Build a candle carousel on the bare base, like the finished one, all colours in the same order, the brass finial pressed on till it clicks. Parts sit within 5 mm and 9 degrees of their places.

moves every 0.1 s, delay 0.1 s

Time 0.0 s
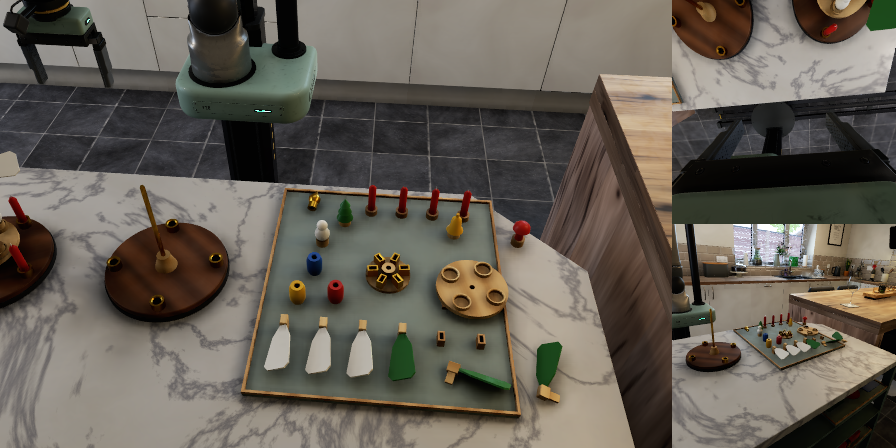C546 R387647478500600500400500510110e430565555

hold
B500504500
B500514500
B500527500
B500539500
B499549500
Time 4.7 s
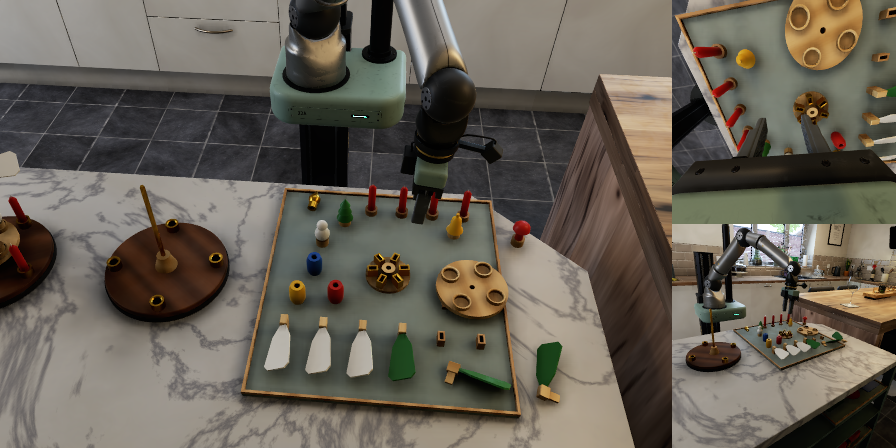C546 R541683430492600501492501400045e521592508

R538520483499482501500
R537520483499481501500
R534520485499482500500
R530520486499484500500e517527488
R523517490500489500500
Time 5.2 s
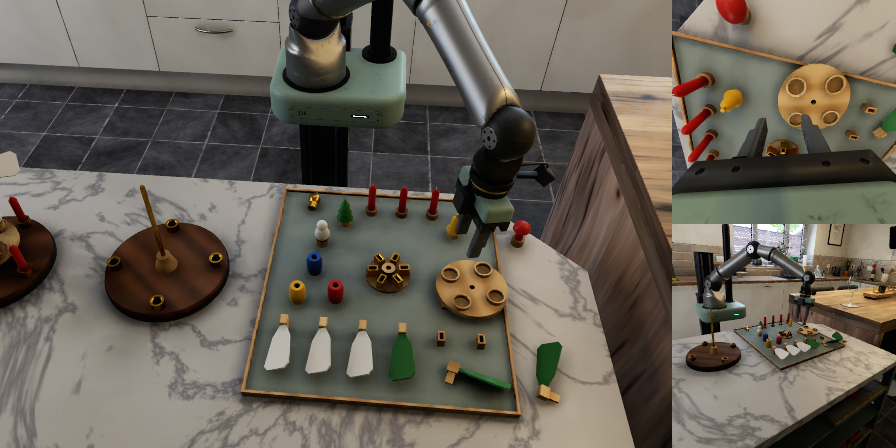C546 R561694421490600498527500404045e531608499

R516514494500494500500
R507508496
hold
hold
hold
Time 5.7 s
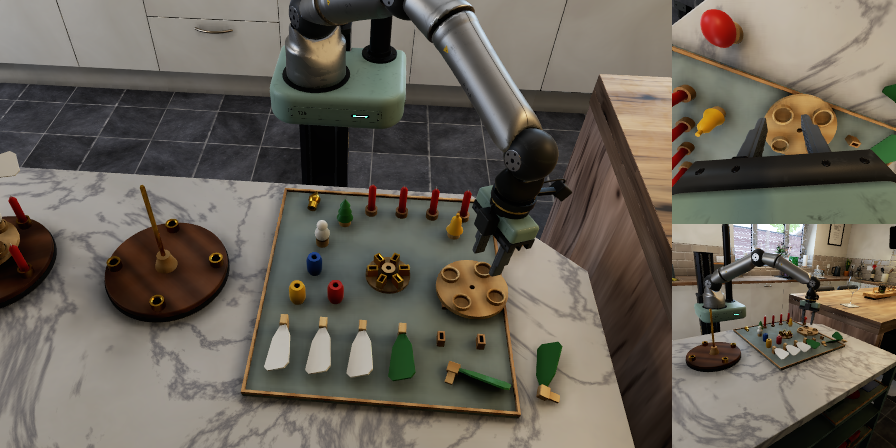C546 R567699419490599497535500406045e533613497

hold
R499503501
R499507501
R499511500
R499512500
R500510500
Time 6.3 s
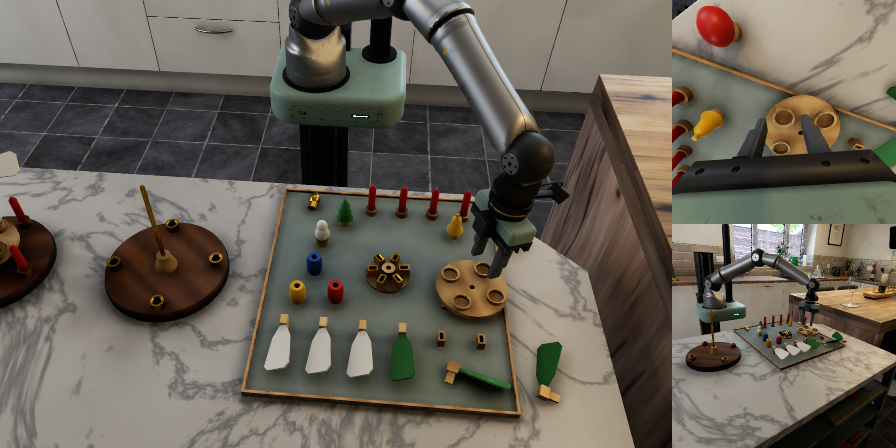C546 R567703419490599497535500406045e533614497

R500507500
R500504500
hold
hold
R500500500500500500460
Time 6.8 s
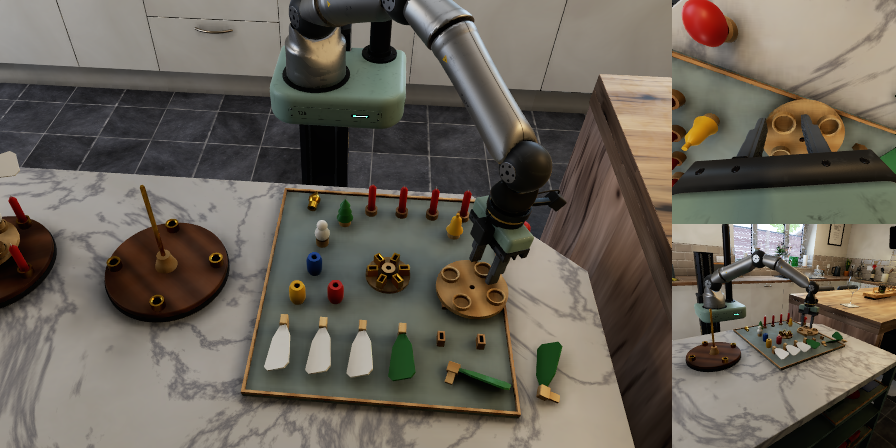C546 R567705419490599497535500406045e533615496

R500500500500500500460
R500500500500500500464
hold
R499498500
R498490500
R494481500500501500500
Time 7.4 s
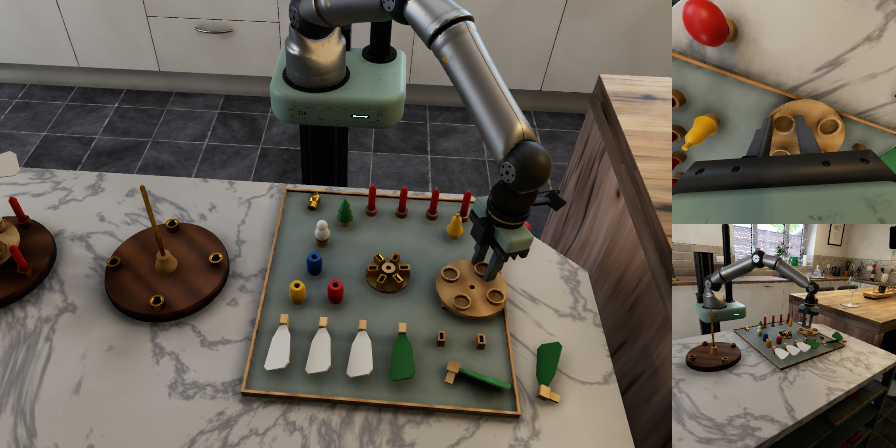C546 R566704419490599497535500406030e533614497

R483475501500504500500
R470472501500507501500
R461472501500509500500
R456474501500510500500
R453476501500510500500
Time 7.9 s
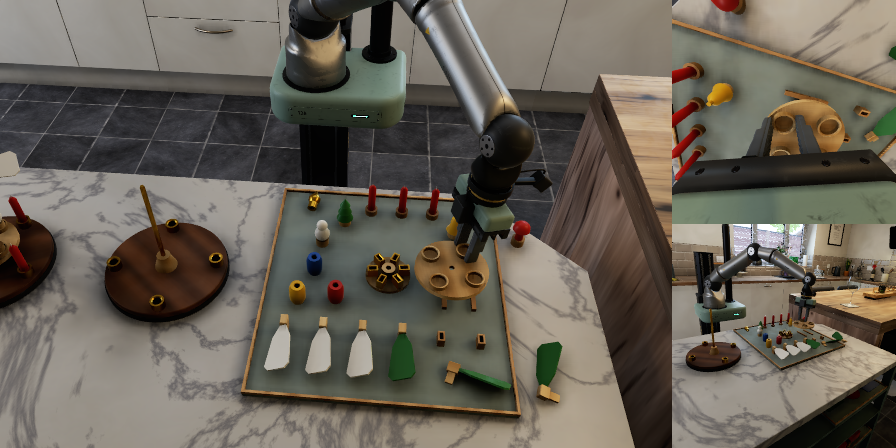C546 R552690419490599497524500403030e524601501

R453477502500510501500
R453478502500510501500
R453479501500509500500e483484508
R452480501500509500500
R452480501500510500500
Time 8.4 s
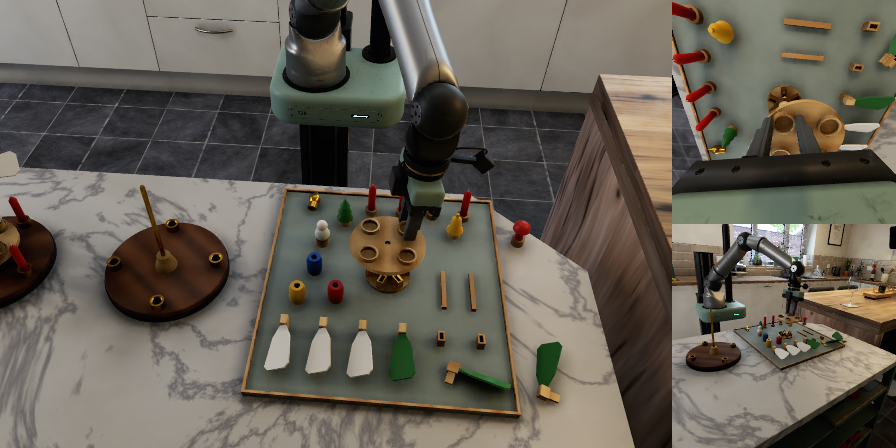C546 R525678420490599499505500400030e513591506

R452481501500510500500
R452481501500510500500
R452481502500510501500
R452481502500510501500
R452481501501510500500
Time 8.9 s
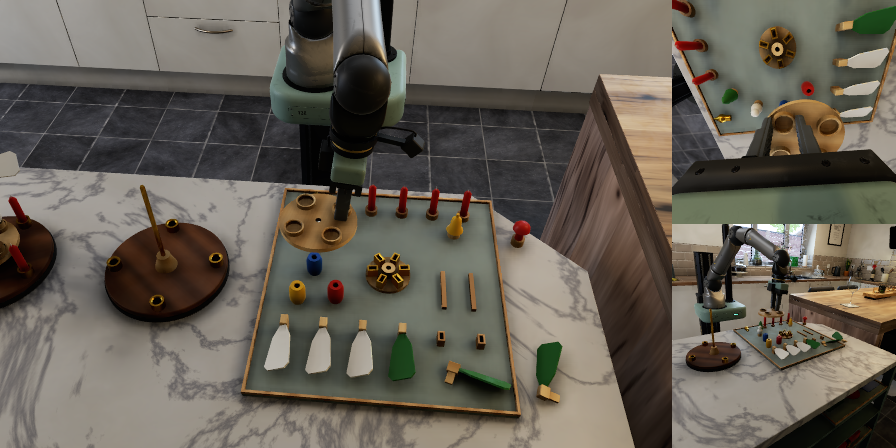C546 R498667421489599501485499401030e502586508

R451481501500510500500
R451482501500509500500
R452482502500509500500
R451483502500510500500
R451484502500510500500e485504496
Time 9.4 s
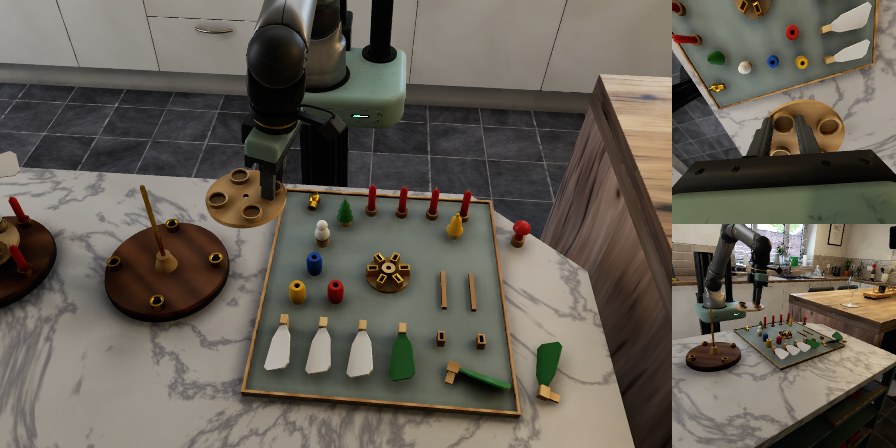C546 R471657422490599503467500406030e491585508

R451485502500510501500
R451488502500510501500
R452493502500510500500
R456498502500509500500
R468504502500505500500
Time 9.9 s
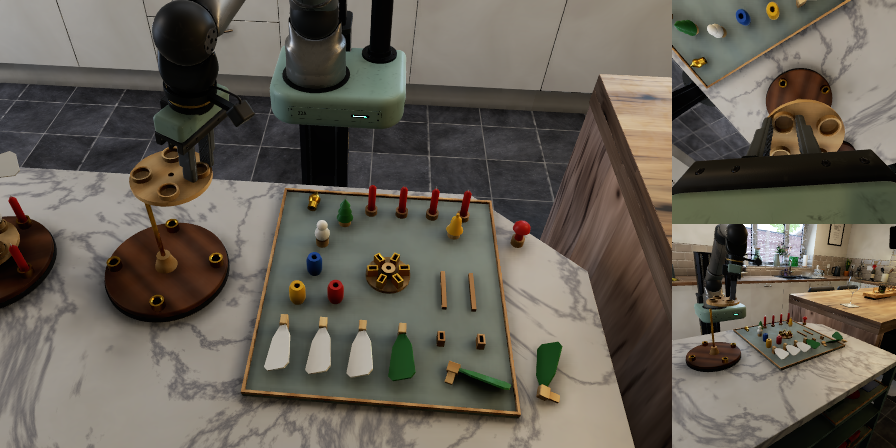C546 R444651423491599505450500414030e481589504

R480508502500502500500
R490506500500501501500
hold
hold
R501500500
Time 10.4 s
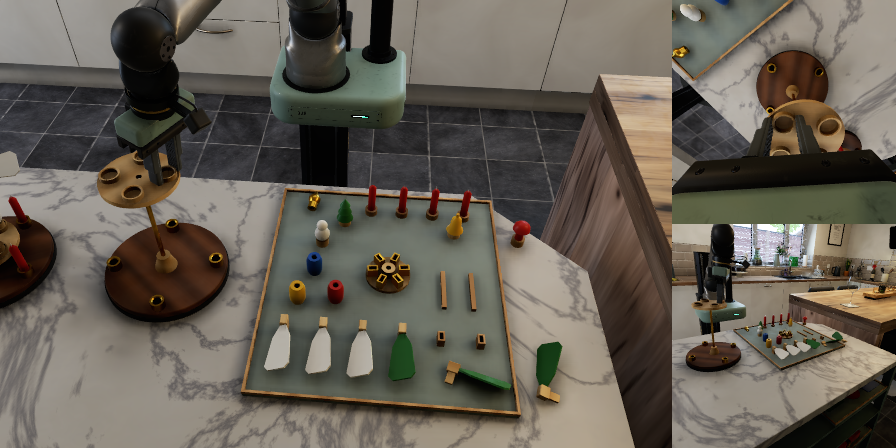C546 R436653424491599506446500416030e478591503

hold
R500504500
R500507500
R501509500500500499500
R501509500
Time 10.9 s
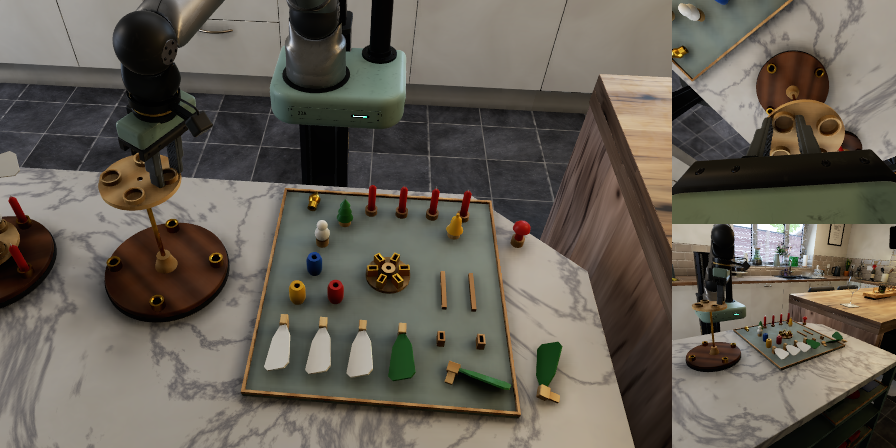C546 R436655424491599506446500416030e478591503

R500508500
R500509500
R500513500
R500518500
R501525500
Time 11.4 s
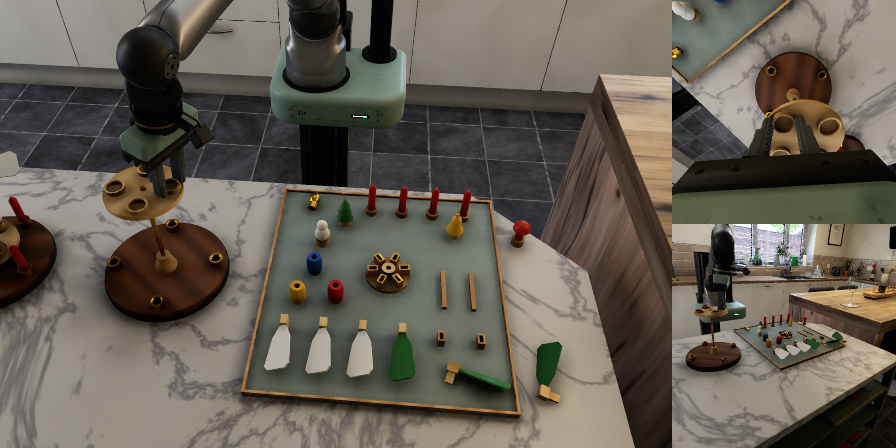C546 R436662424492599506447500416030e478592502

R501530500
R500532500
R500533500
R500533500e503508492
R500532500
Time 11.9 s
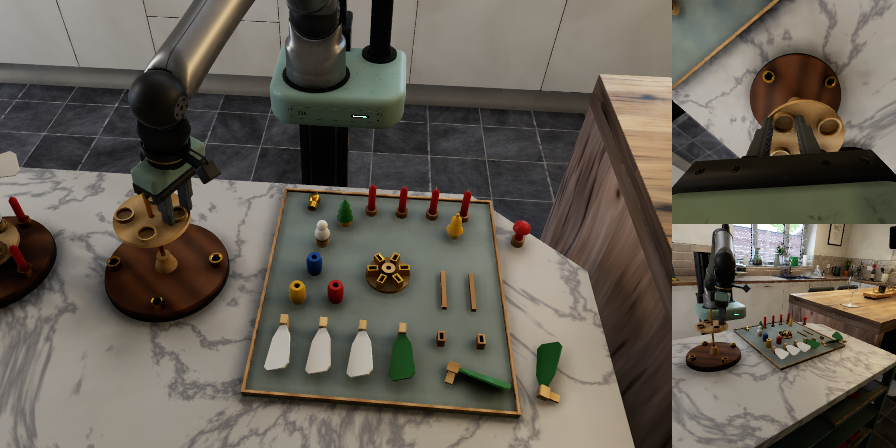C546 R436679424492599506446500416030e479596499

R501530500
R500528500
R500523500
R500518500
R500512500
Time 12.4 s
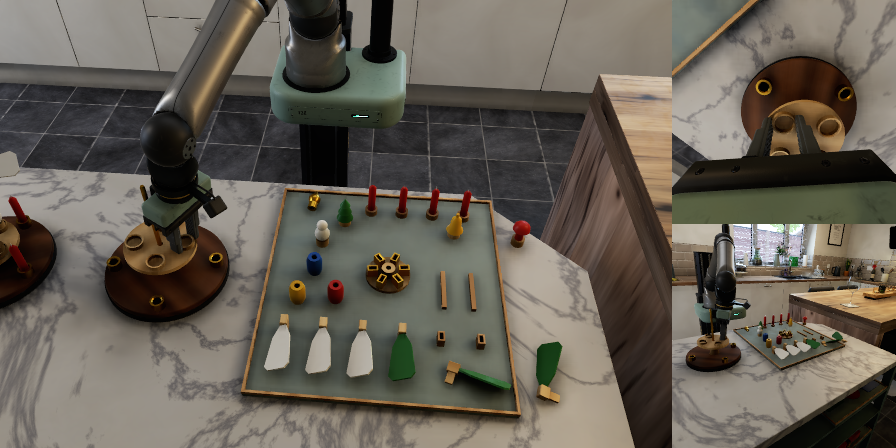C546 R436694424492599506446500416030e478600495

R500507500
R500503501
hold
hold
R500500500500500500511
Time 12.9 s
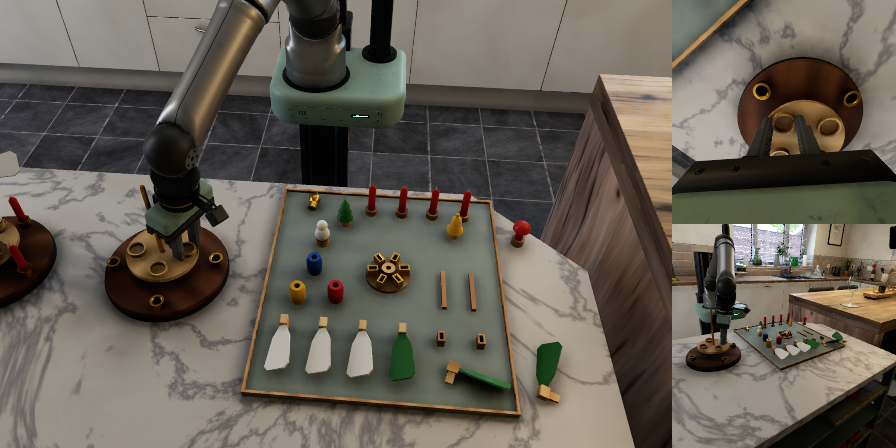C546 R436697424492600505447500415030e478601494

hold
hold
hold
R501496500
R502488500
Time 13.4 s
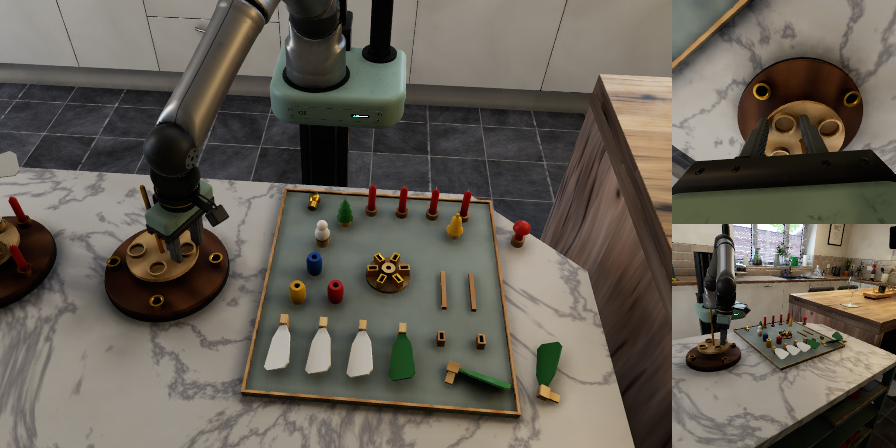C546 R437697424492600505447500415041e478600495

R509482500501500502500
R521483500503501506500
R535487499506501509500
R544492499507502510500
R549496499507502510500
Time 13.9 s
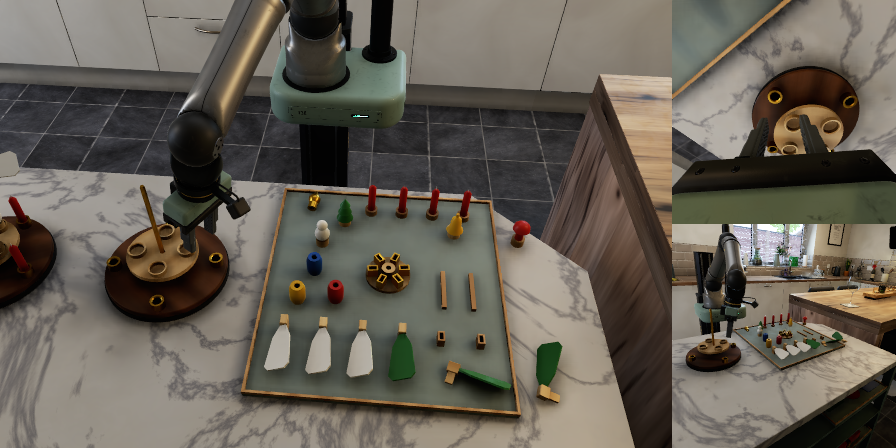C546 R448689423482598512446500416041e490598495

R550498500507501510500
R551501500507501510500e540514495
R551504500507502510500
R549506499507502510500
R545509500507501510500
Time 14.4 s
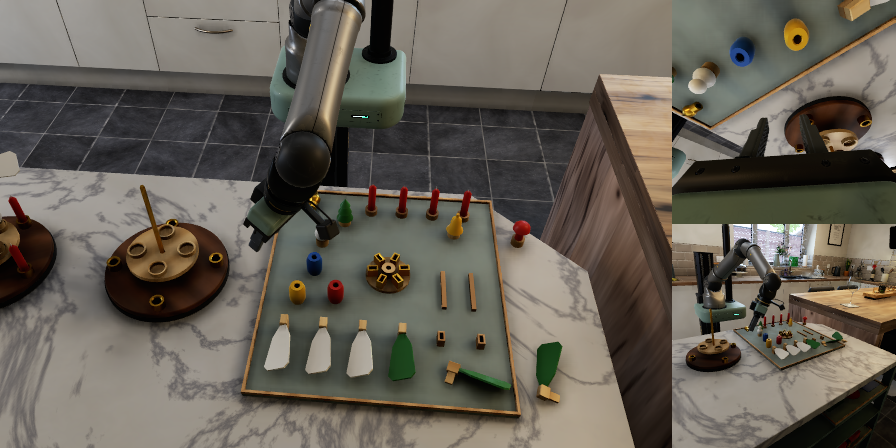C546 R476689423464590525443500418041e511606492

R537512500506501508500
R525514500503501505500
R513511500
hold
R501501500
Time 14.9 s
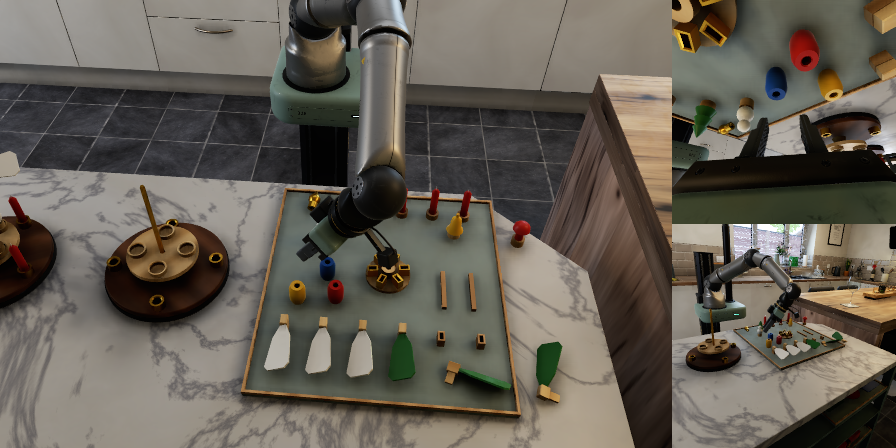C546 R491695423455584531442499419041e519614490

hold
hold
R500494500
R501490500501498500500
R501492499501493500500
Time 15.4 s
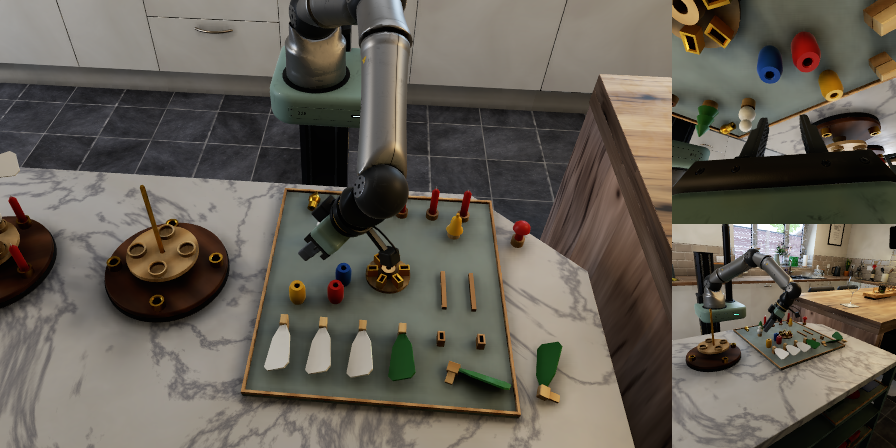C546 R491692423455584531443500418041e518613490

R501496498500488500500
R501498497500484500500
R502499497500482500500
R503500497500481500500
R503499497500481500500
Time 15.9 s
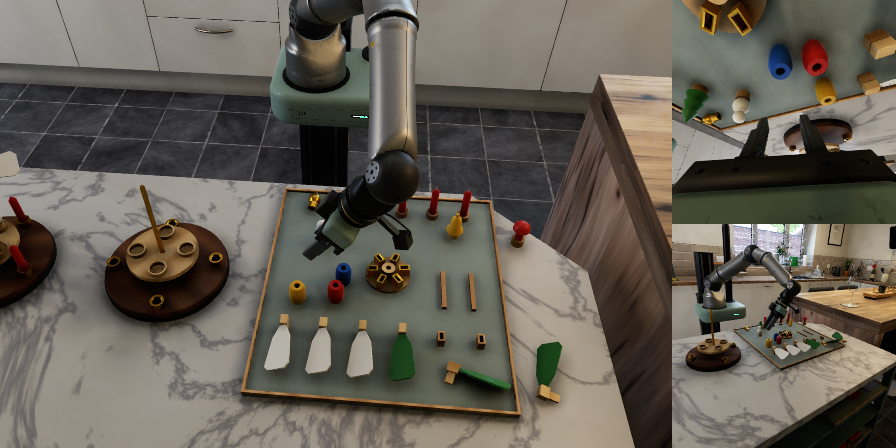C546 R492691422448584517470500405041e521607495

R504499497500482500500
R504500497500482500500
R504500497499482500500e506488512
R505501496499482500500
R505501497500481500500
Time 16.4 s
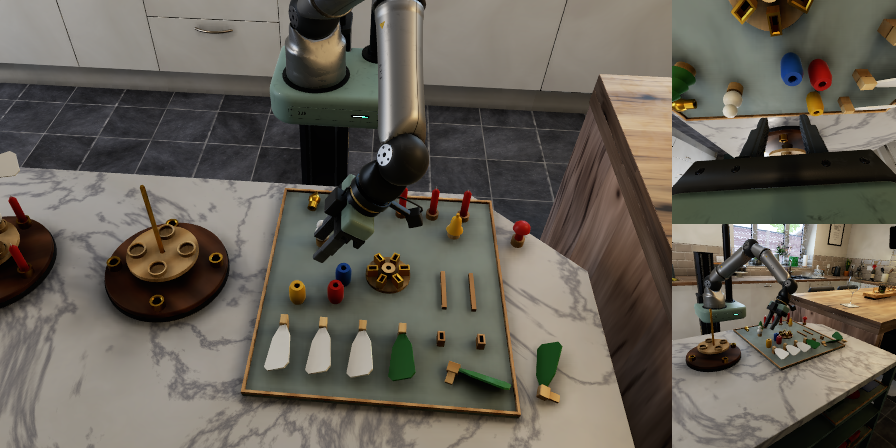C546 R495692420446584497505500400041e523600502

R506501497500481500500
R506501496500482500500
R507501496500482500500
R506501497500482500500
R506501497500482500500
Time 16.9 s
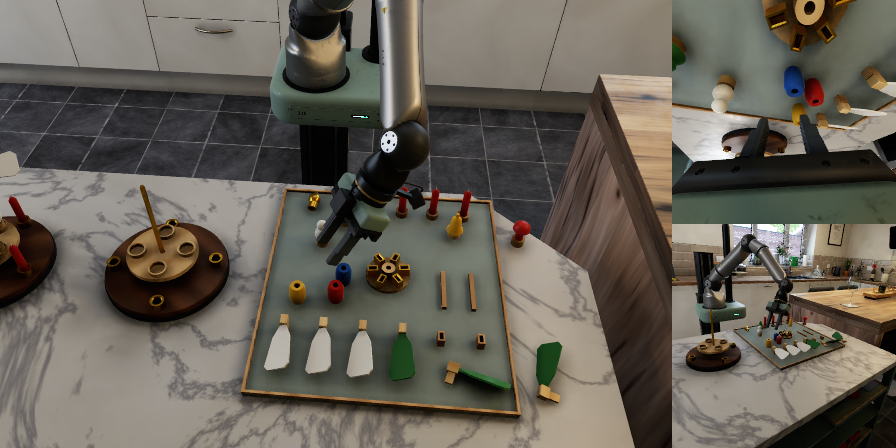C546 R498692418450584478540500408041e522594507

R506502497500481500500
R507501497500481500500
R506501497500482500500
R505502497500482500500
R505502498500482500500
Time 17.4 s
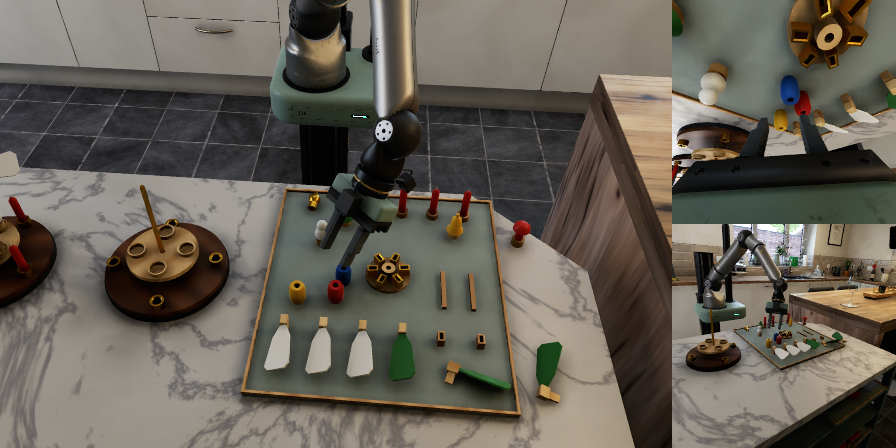C546 R501693416461584462570500428041e518589510

R506502498500484500500
R506504497500489500500
R506505497500494500500
R504503499
R501501500
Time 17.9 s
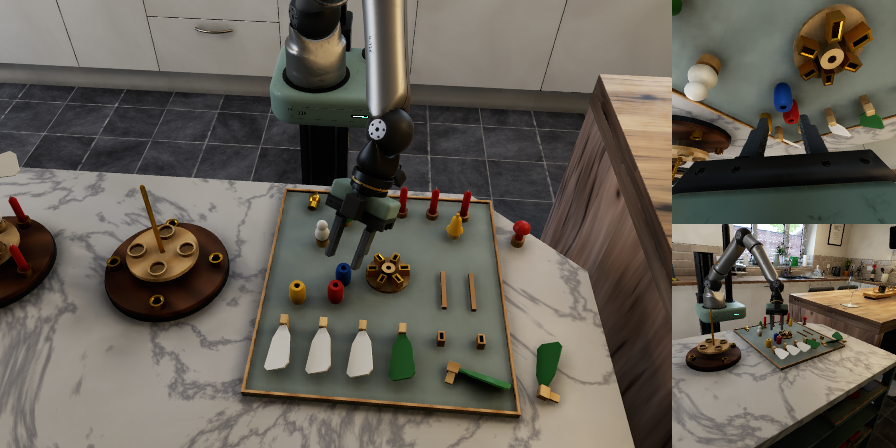C546 R504695415468584456582501442041e517588511

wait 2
R500500500
R500501500
R500506500500500499500
R500513500
R500518500
R500520500
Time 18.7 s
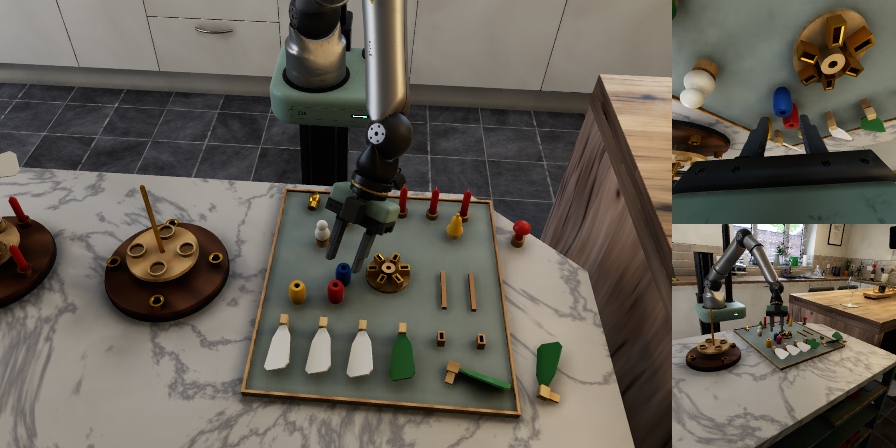C546 R504699415469584456581500442041e518590509

R500517500
R500512500
R500506500
hold
hold
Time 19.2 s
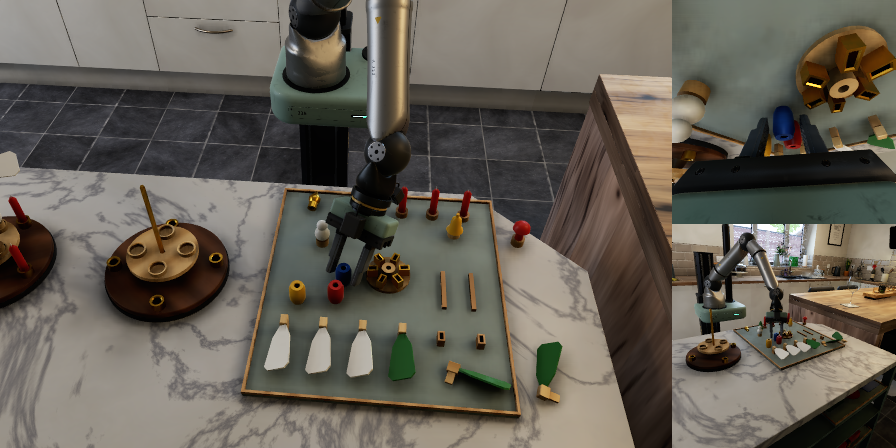C546 R504706415469584456582500442041e520594506

R500500500500501500460
hold
hold
hold
R500498500
R498491501
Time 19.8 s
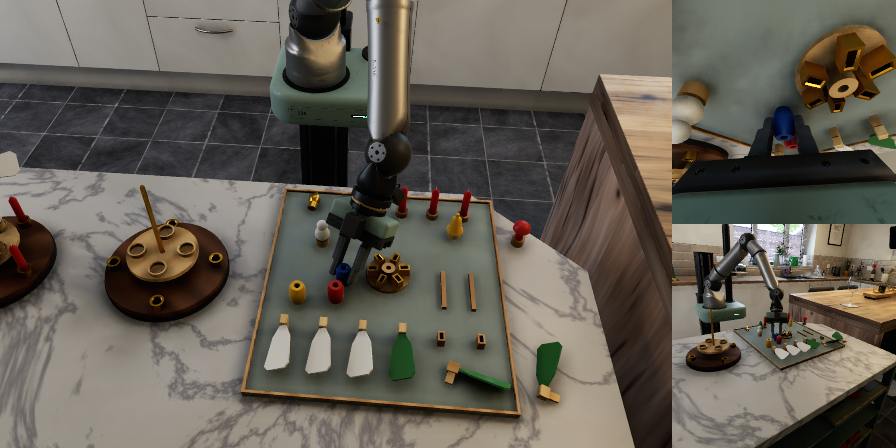C546 R504706415468584456581500441027e520594506

R493482501
R482475502500502500500
R471471502500505500500
R463469503500506500500e480484512
R459469503500506500500e480484512
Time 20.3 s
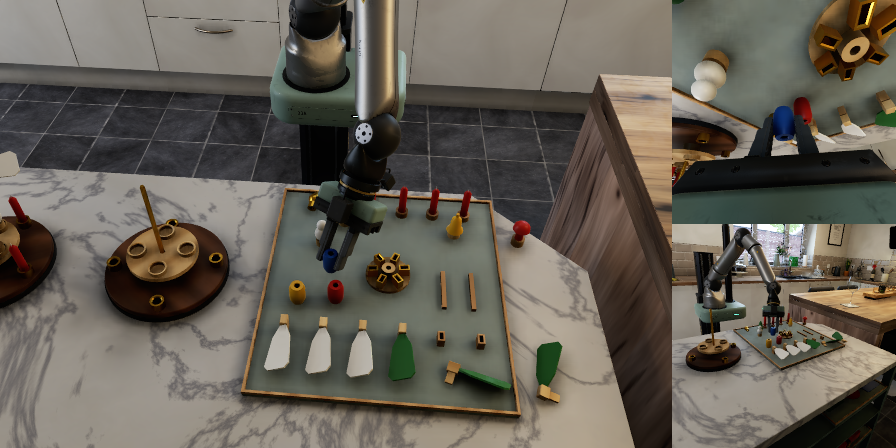C546 R495693416466584457578500438027e511586512

R458469504500506500500
R458469503500506500500
R458470503500506500500
R457470503500506500500
R457471504500506500500
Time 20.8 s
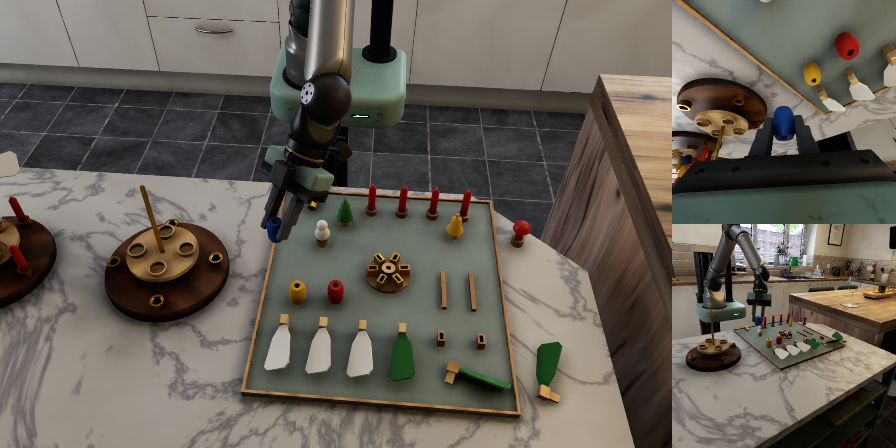C546 R471676418462584461571499429027e499579518

R457471504500506501500
R456472504500506501500
R456473504500506500500
R456473504500506500500
R456474504500506500500
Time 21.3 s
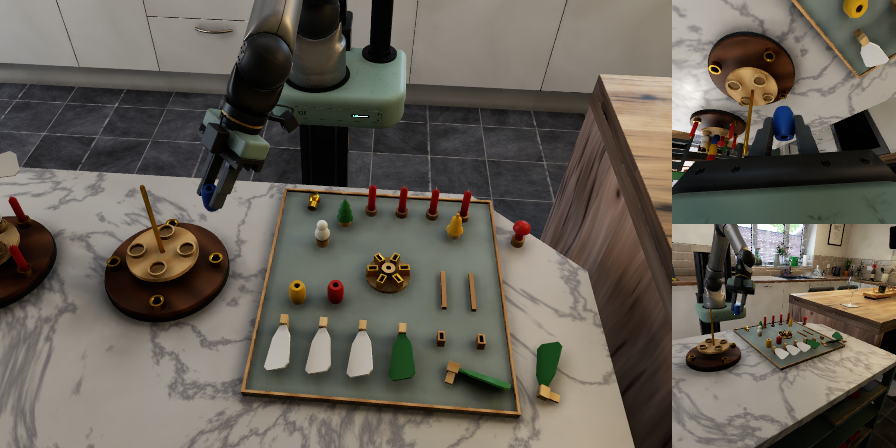C546 R446660420458584466562499421027e489576522

R457478504500506500500
R460482504500506501500
R470492503500504501500
R480500502
R490502501
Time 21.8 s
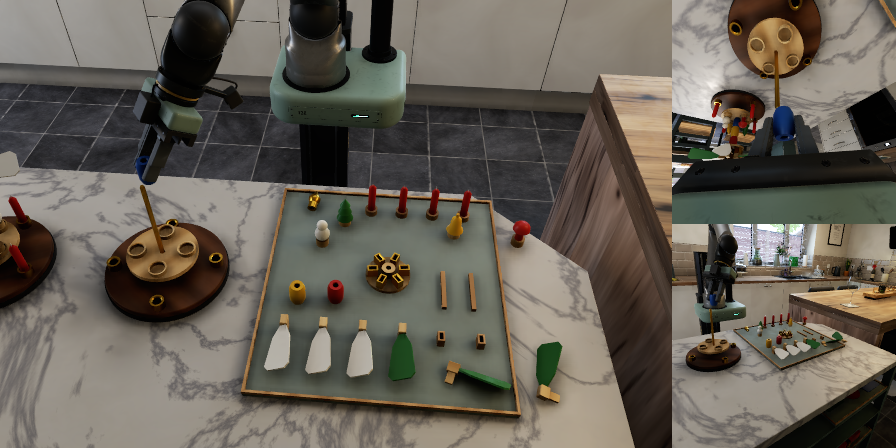C546 R426651423454584471554500416027e483576521

hold
hold
R500500500
hold
hold
R500504500
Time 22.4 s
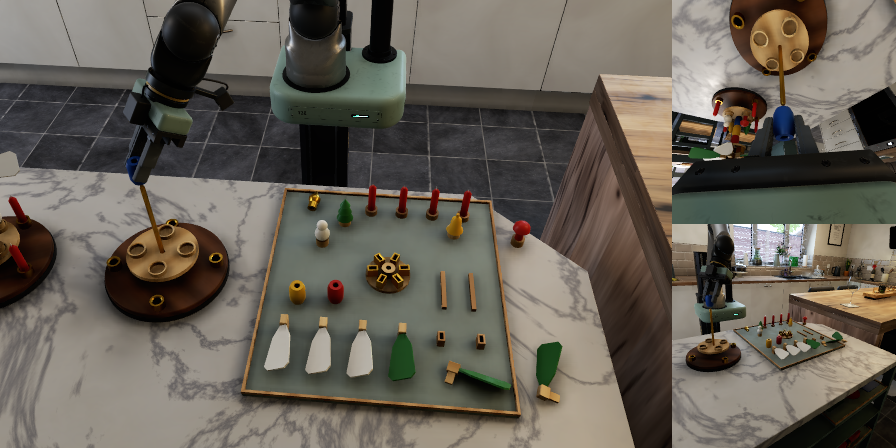C546 R425652423454584470554500416027e482577521

R500507500501500499500
R500509500e502503495
R500509500
R500509500
R500510500
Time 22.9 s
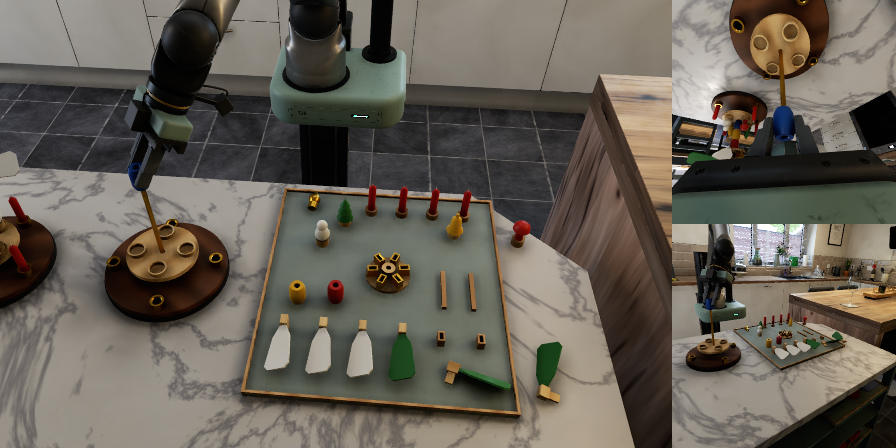C546 R425656423455584471554500416027e483578519

R500515500
R500522500
R500529500
R500535500
R500537500
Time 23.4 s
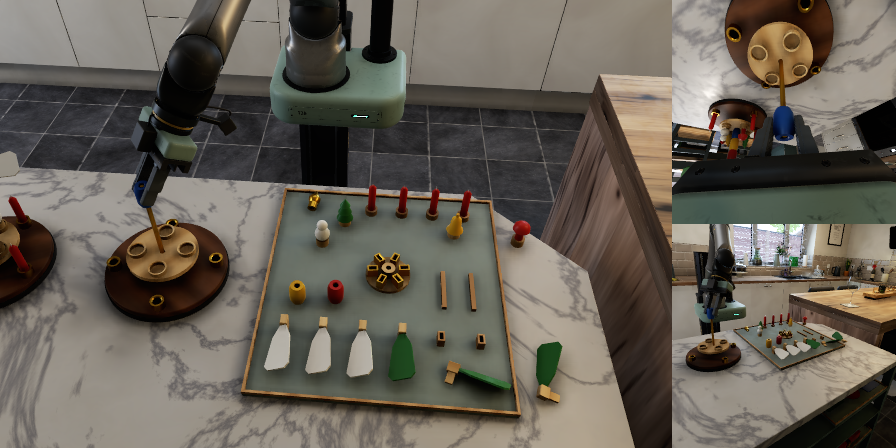C546 R425668423455584471554500416027e483581514

R500537500
R500535500
R501533500
R501528500
R500521500
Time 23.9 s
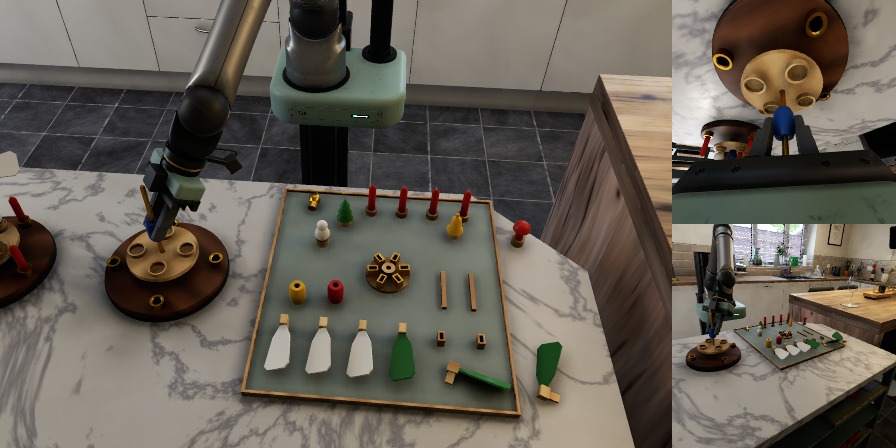C546 R425687423455584471554500416027e484587506

R500514500
R500509500
R500504500
hold
hold
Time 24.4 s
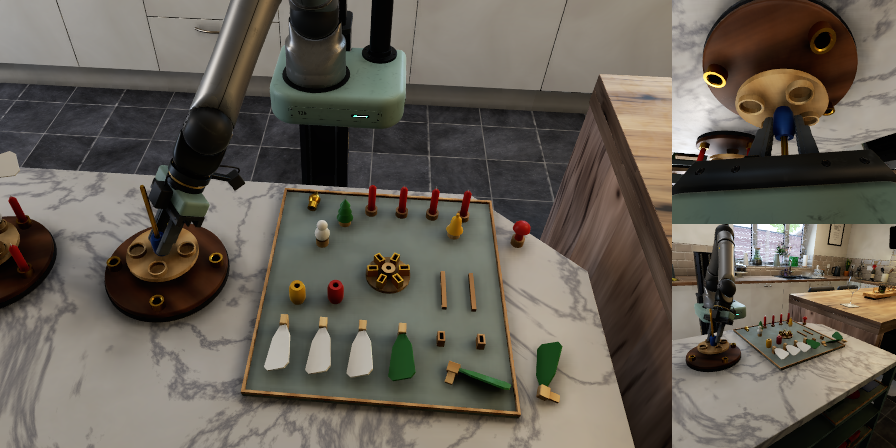C546 R425693422455584471554500416027e484589504

R500501500500500500510
R500501500500500500509
R500500500
hold
R500495500
R500488500
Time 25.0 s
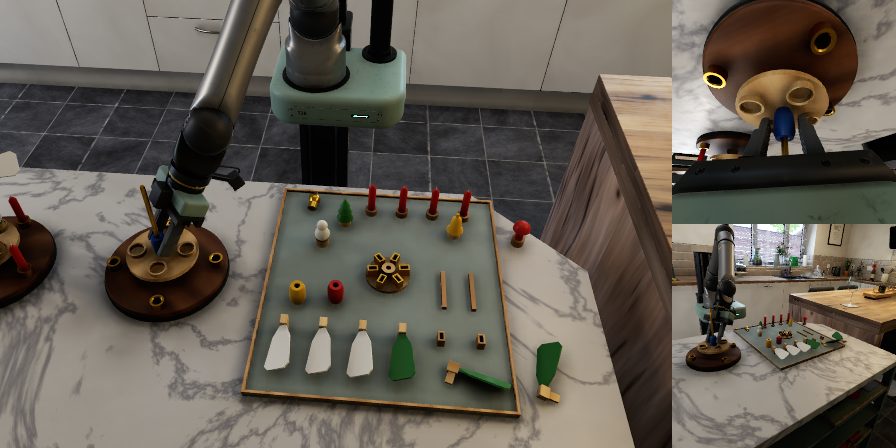C546 R425693423455584471554500416036e484589504

R501479501500501500500
R503473501
R511475502500504500500e511490511
R522482505500509500500e522494507
R534491504500512500500e528498503
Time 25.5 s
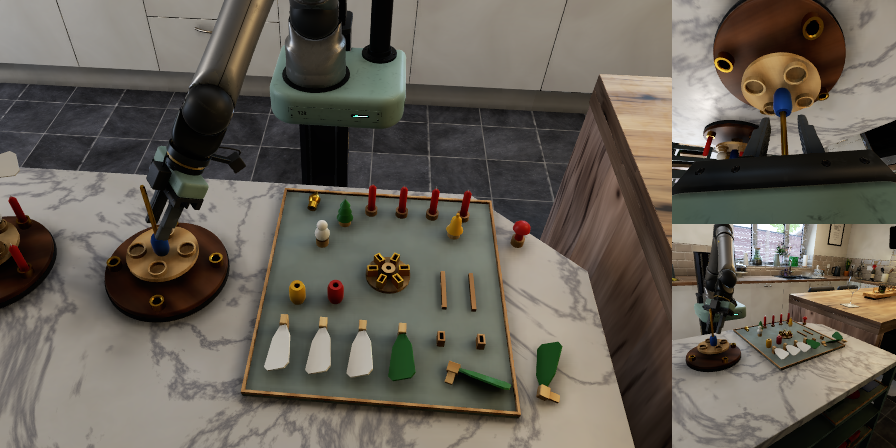C546 R428681424453584473550500413036e488584510

R541500501500514500500e531504497
R546506495500514500500
R547509490500514500500
R545510486500514501500
R544511482501514501500
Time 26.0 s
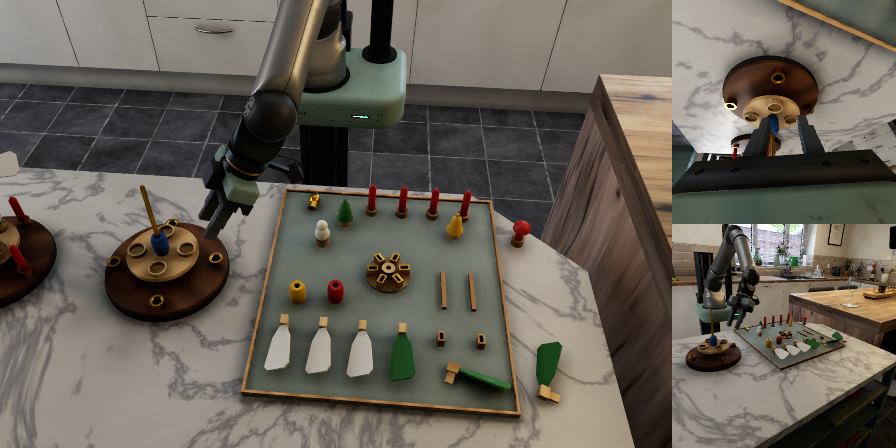C546 R452683421448584486526499403036e505590505

R545512481500515500500
R543512481500514500500
R541513481500514500500
R538516482500514500500
R530516485500510500500
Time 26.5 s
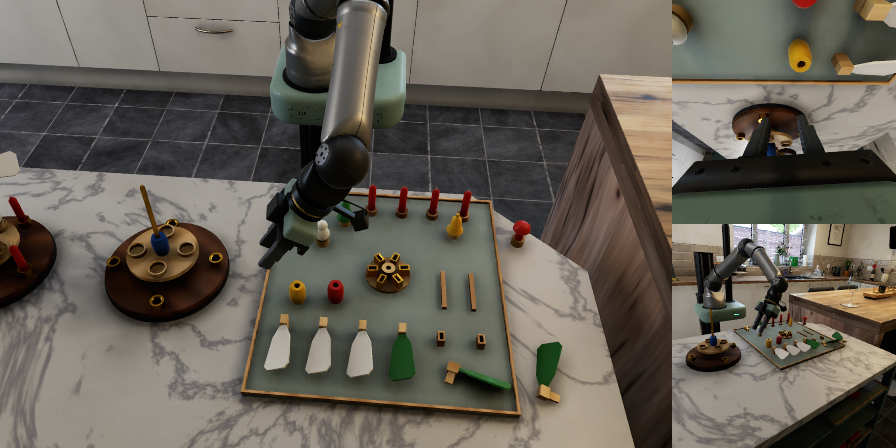C546 R476689411446584501498500400036e515608492

R520514489500505500500
R510510494
R504505497
hold
hold
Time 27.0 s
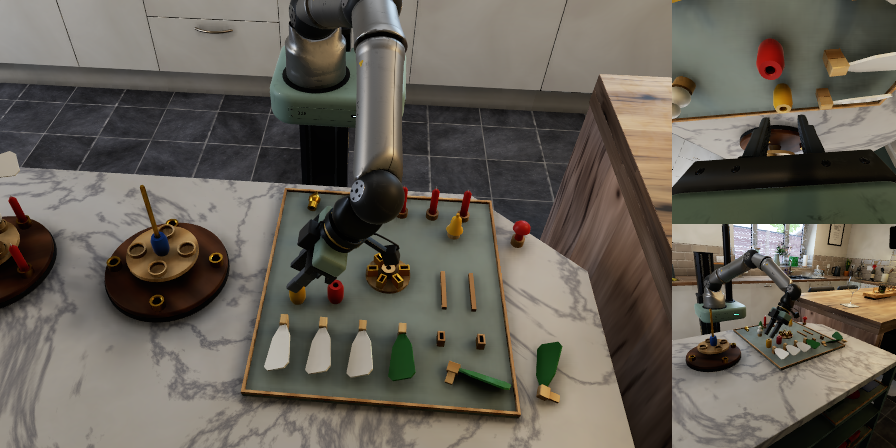C546 R484695406446584505491500400036e516615489

hold
hold
hold
R499499500500501500500
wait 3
R500504500500499500505
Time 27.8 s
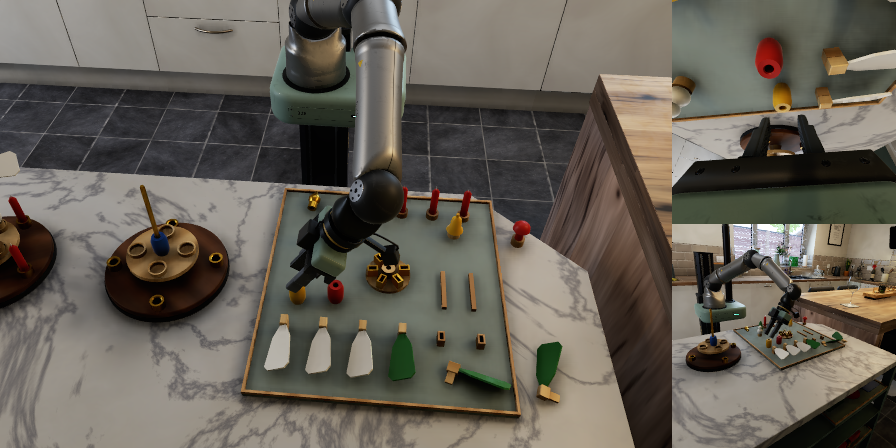C546 R484695406446584506490500401036e516615488

R500509500
R500514500
R500516500
R500516500e505508497
R500515500
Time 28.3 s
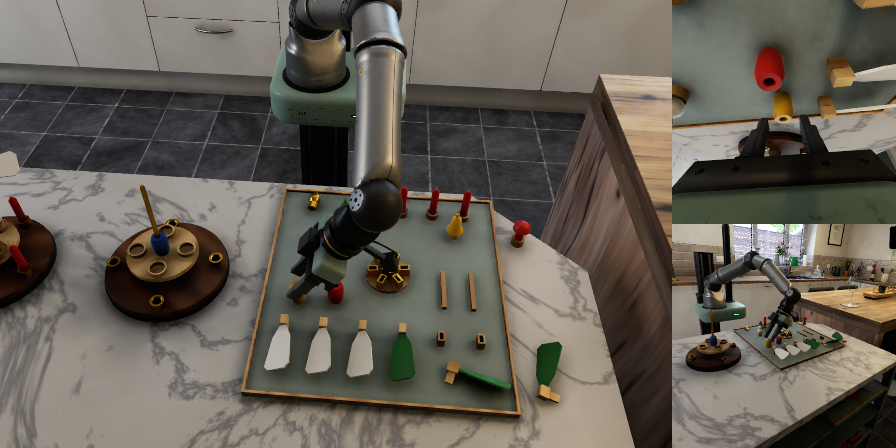C546 R484701406446584505491500400041e517618487

R501512500
R500508500
R500503500
hold
hold
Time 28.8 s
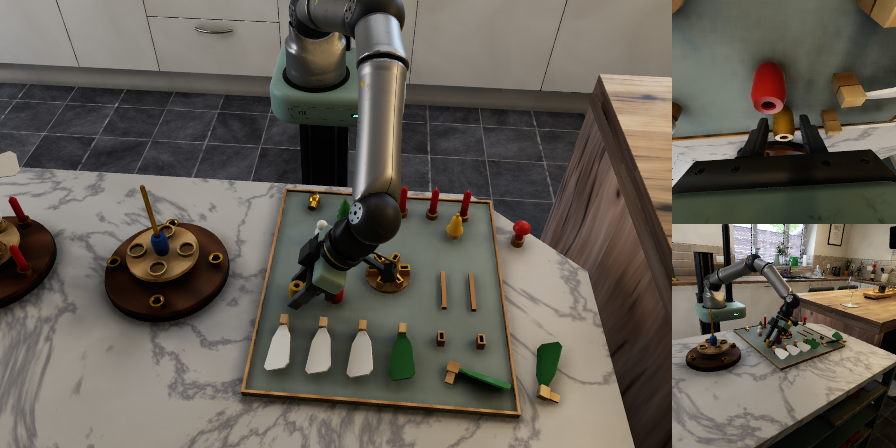C546 R484706406446584505491500400041e518620486

R500500500500500500460
hold
hold
hold
R500494501
R498484501
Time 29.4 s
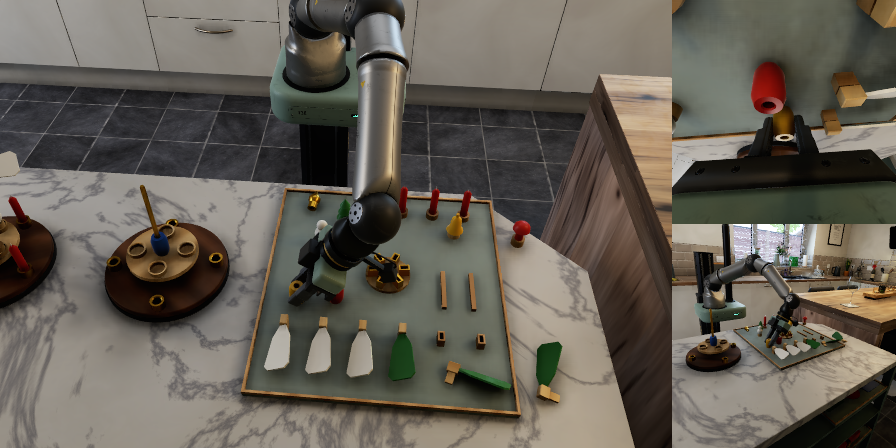C546 R484705407446584505491500400027e518619487

R492474502500502500500
R482466505500504500500
R474462507500506500500
R468462509500507500500
R466465509500507500500
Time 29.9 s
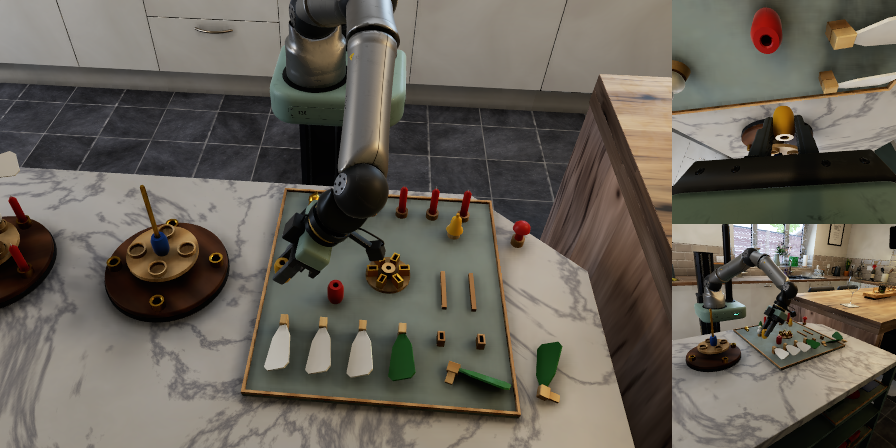C546 R475688409446584509484500401027e512610490

R464466510500507500500
R464466510500507500500
R463467511501507500500
R462468511501507500500
R461469510500507500500
